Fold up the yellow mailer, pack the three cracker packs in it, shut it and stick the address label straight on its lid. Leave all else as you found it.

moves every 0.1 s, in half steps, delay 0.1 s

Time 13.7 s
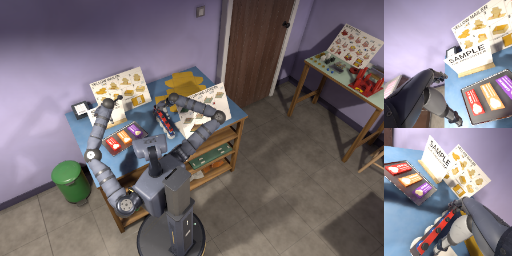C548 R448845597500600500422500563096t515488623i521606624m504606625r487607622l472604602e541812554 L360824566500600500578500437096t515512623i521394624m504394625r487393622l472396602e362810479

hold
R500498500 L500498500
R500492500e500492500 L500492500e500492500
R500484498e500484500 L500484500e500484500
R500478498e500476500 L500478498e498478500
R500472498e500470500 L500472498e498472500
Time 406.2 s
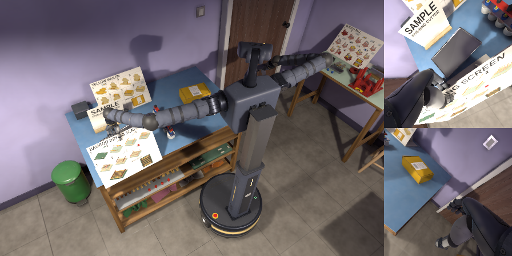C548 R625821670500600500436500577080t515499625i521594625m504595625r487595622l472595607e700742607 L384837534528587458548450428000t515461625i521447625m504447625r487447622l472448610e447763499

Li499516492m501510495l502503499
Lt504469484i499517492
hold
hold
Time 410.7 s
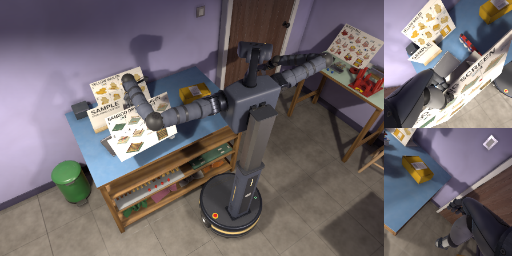C548 R625821670500600500436500577080t515499625i521594625m504595625r487595622l472595607e700742607 L423789555526587458542450424000t516460624i520447625m505449625r488451621l473451609e454748486

L585498566
L585498566500502498500
L583496567
L584496569
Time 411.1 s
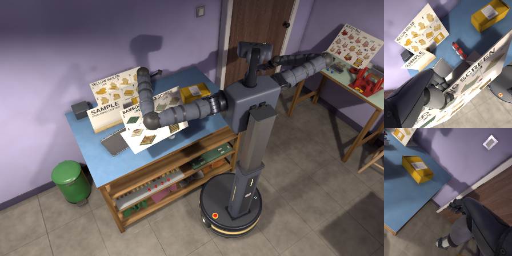C548 R625821670500600500436500577080t515499625i521594625m504595625r487595622l472595607e700742607 L441789569526587458542450424000t516460624i520447625m505449625r488451621l473451609e448756494

L584498569
L585500566e475554589
L585500566500502498500e481544596
L585500566e486528593
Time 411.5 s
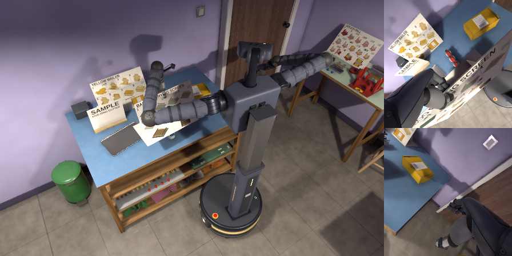C548 R625821670500600500436500577080t515499625i521594625m504595625r487595622l472595607e700742607 L460789584526587458541450424000t516460624i520447625m505449625r488451621l473451609e443767513

L587500566e491510596
L587500568e494492589
L585500566e500482590
L583500567e506474589
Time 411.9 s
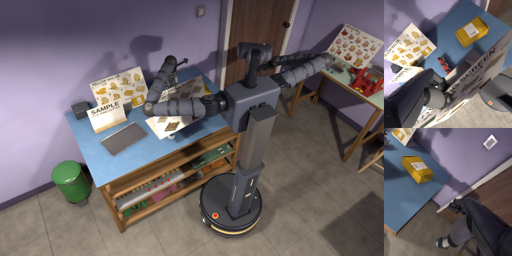C548 R625821670500600500436500577080t515499625i521594625m504595625r487595622l472595607e700742607 L476790597526587457541450424000t516460624i520447625m505449625r488451621l473451609e442768529

L585502566e509464586
L585502566502502500500t501469484i499517492r499500500l500501500e516460587
L585502566e523474591
L580512563e531492592
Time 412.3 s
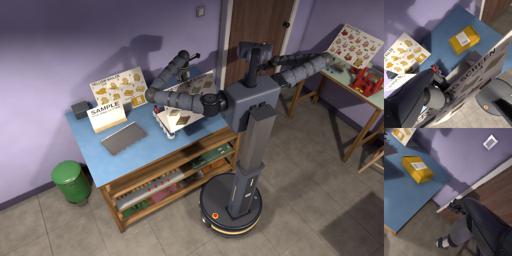C548 R625821670500600500436500577080t515499625i521594625m504595625r487595622l472595607e700741607 L497790613526587457540450423000t517460624i524448625m505449625r487450621l472451609e446760554

L578526560i496514494r500502500e536506585
L571544555500500498500e535518572
L563560550r501504498
L554568542i497516493r501504498
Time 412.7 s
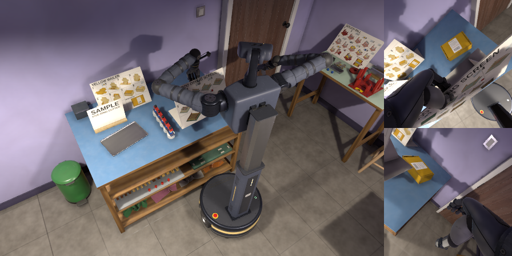C548 R625821670500600500436500577080t515499625i521594625m504595625r487595622l472595607e700742607 L511798624526586457540450423000t516460624i522447625m505449625r487450622l472451609e452761568

L543572532
L526576519i499518491r500501500
L510578508i502520490
L502578502t500470484r501502499
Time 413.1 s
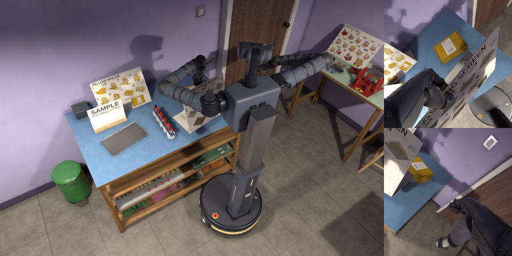C548 R625821670500600500436500577080t515499625i521594625m504595625r487595622l472595607e700742607 L519817631526586457540450423000t517459624i522446625m505449625r488453621l472452609e458771576

L502572502i498518491
L502544502i497515493r501505498
L502514500
Lt499470484i500518492r500503499
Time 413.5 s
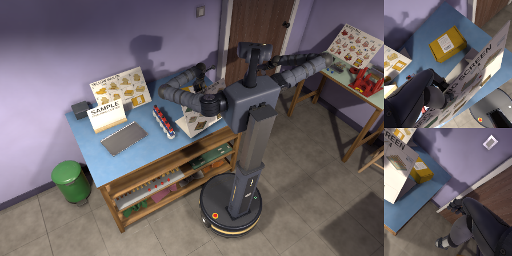C548 R625821670500600500436500577080t515499625i521594625m504595625r487595622l472595607e700742607 L520827631526587457540450423000t516459624i518446625m505449625r488454620l472452609e459777576

Lt499470484i502520490
hold
hold
L498498500
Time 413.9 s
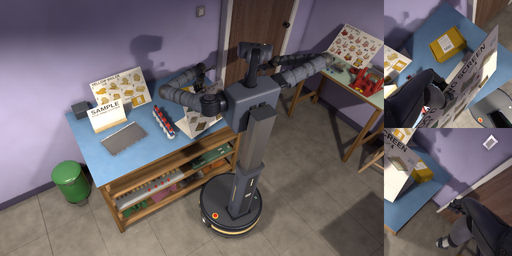C548 R625821670500600500436500577080t515499625i521594625m504595625r487595622l472595607e700742607 L520827631526587457540450423000t516459624i519446625m505450625r488454620l472452609e459777576

L498498500
L498498498
hold
Lt498470484i501520491
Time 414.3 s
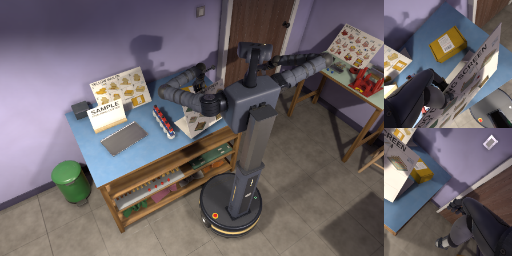C548 R625821670500600500436500577080t515499625i521594625m504595625r487595622l472595607e700742607 L519827631526587457540450423000t516459624i519446625m505450625r488454620l472452609e459777575

hold
L502500502500506500500e500492502
L507502505500512500500
L511504506500516500500
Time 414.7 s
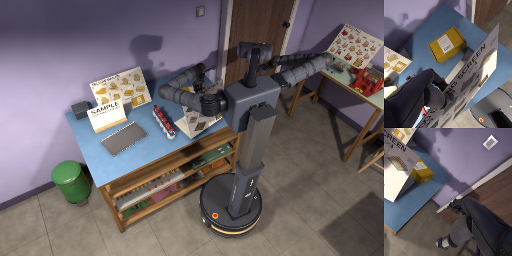C548 R625821670500600500436500577080t515499625i521594625m504595625r487595622l472595607e700742607 L519827631525587457537450422000t516459624i518446625m505450625r488454620l472452609e459776575

L511506504500518500500
L509506504500518500500t497470484
L509506504500518500500
L507510503500516500500
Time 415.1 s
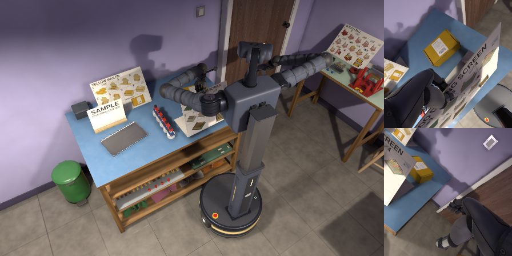C548 R625821670500600500436500577080t515499625i521594625m504595625r487595622l472595607e700742607 L522829633518587454525450417000t516459624i518446625m505450625r488454620l472452609e461777578

L500516502
L496522501500504500500
L494526501
L491524504
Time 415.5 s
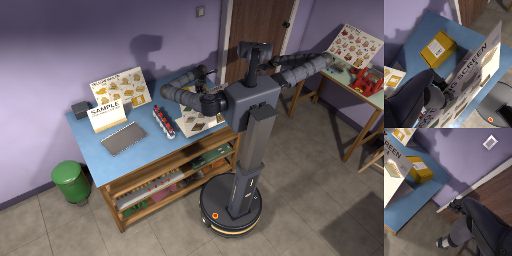C548 R625821670500600500436500577080t515499625i521594625m504595625r487595622l472595607e700742607 L521834633516587453521450416000t516459624i518446625m505449625r488454621l472452609e461779578

L487518509t496471485i501520490r501503499
L484514511
L482514514
L482512514i499518491r501504498
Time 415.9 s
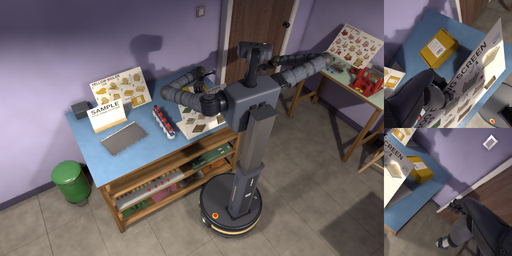C548 R625821670500600500436500577080t515499625i521594625m504595625r487595622l472595607e700742607 L518837635516587453521450416000t516459624i520446625m505449625r488454621l472452609e461780577

L484512513
L484514511t496469484i498515493m500507496r500503498
L489514506i496509496m499504498r500501499
hold
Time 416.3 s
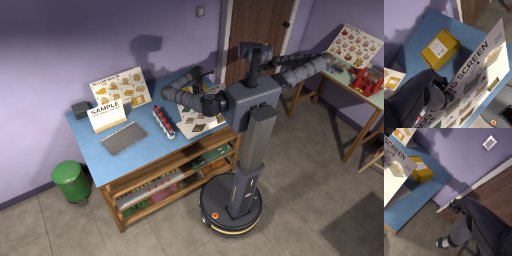C548 R625821670500600501436499577080t515499625i521594625m504595625r487595622l472595607e700742607 L516838637516587453521451416000t517462624i523448625m505452624r488456620l472452609e461780577

Lt503466482i498516492m500506496
hold
L494512499t501482493i500508496m501503498r500501500
L498502500t499500500i503500500m500500501r500501500
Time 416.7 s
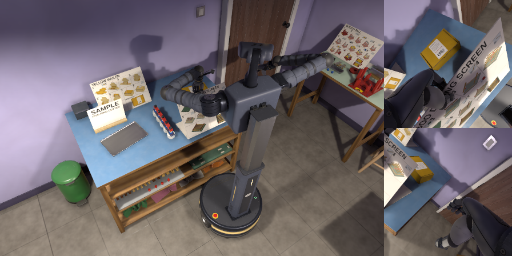C548 R625821670500600500436500577080t515499625i521594625m504595625r487595622l472595607e700742607 L516837638516587453521451416000t518461624i518448624m504451624r488455620l472452609e461780577

L500496502t499502500i503498500m499499500r500499500l500498500
Lt498503500i501497500m499498500r500496500l500497500
Lt498503499i500496500m499496499r500495500l499495500
Lt499507500i500492501m500488501r500490500l499488501
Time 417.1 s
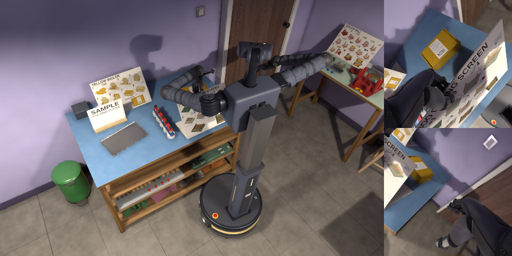C548 R625821670500600500436500577080t515499625i521594625m504595625r487595622l472595607e700742608 L516837638516587453521450416003t517465624i522445624m504449624r488452620l472449609e462780578

L502498498t498516500i500484501m500481501r500482501l500479500
Lt499521500i500477501m501479501r500473501l501473500
Lt499525500i500474500m500473500r500471501l501474500
Li499481500m500480501r500479501l500482500
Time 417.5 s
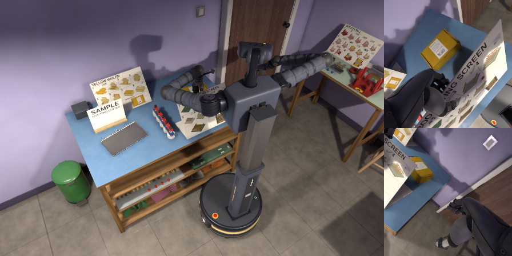C548 R625821670500600500436500577080t515499625i521594625m504595625r487595622l472595607e700742607 L517837638515587453521450416040t515482624i522425626m504429625r488430622l472425610e462780578

Lm500486500r499486500l501491499
Lr499493500l500495498
L497490505
L492472512
